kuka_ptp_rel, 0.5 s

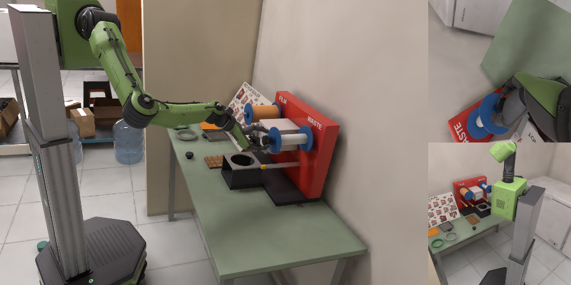R joints -9 53 93 -48 -143, 504 -587 283, 92 -40 2, -16 -41 -90, 22, tips 15 24 123, 15 78 125, 6 43 74, -10 40 66. Torso joints 821. Base. Camera -342 -1272 775, 59 68 -44, 78 -62 8

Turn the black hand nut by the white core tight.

PTP_REL {A1 2.93, A2 -6.19, A3 -3.78, A4 2.14, A5 -5.91}
GRIP(29.5)
SET_thumb({thumb_x 0.2, thumb_y -5.5, thumb_z 0.7})
SET_index({index_x 0.3, index_y -1.5, index_z 0.2})
SET_base({forward 0.0, left 0.0, turn_left 0.01})
